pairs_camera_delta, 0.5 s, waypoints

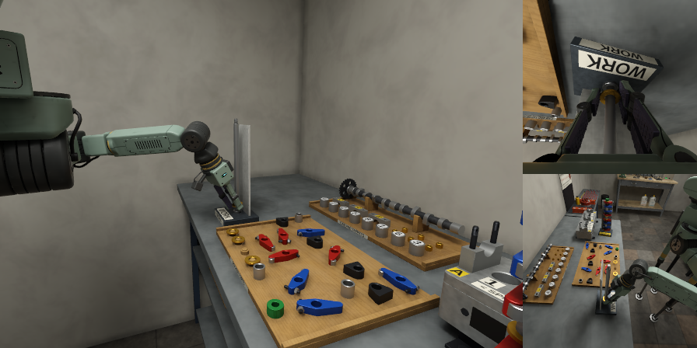R -85 92 878, 39 79 47, -61 -16 78, 31. Base. Camera 327, 0 -98 -21

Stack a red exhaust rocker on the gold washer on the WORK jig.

position x=-1 y=+4 z=+0 rotation rx=-0.3 ry=-0.1 rz=+0.3 grip=+11 | base forward=+0 left=+0 turn_left=+0.0
